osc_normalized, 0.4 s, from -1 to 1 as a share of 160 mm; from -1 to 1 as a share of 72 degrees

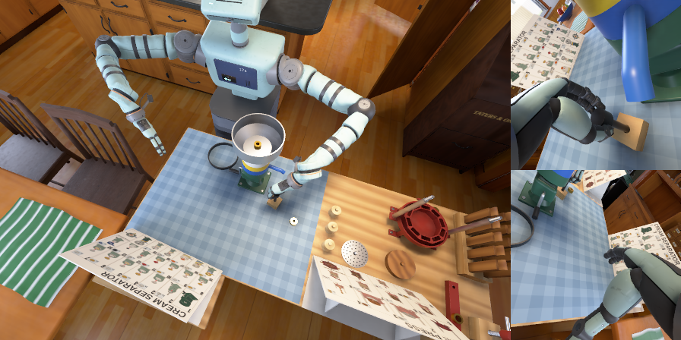R 498 -202 201, 0 0 -100, 58 81 0, 81, tips 13 -30 90, 18 108 91, 3 109 93. L 511 317 104, 0 -1 -100, -64 77 0, 22, tips 13 -20 105, 20 -55 105, 5 -55 105. Base. Camera 877 321 970, -45 -12 -88, -32 95 3

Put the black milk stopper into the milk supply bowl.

[0.000, 0.000, 0.000, 0.000, 0.000, 0.000, -0.99, 0.000, 0.000, 0.000, 0.000, 0.000, 0.000, 0.000, 0.000, 0.000, 0.000, 0.000, 0.000, 0.000, 0.000, 0.000, 0.89, 0.006, -0.100, -0.030, -0.007, 0.051, -0.013, -0.009, 0.046, -0.018, 0.000, 0.000, 0.000]
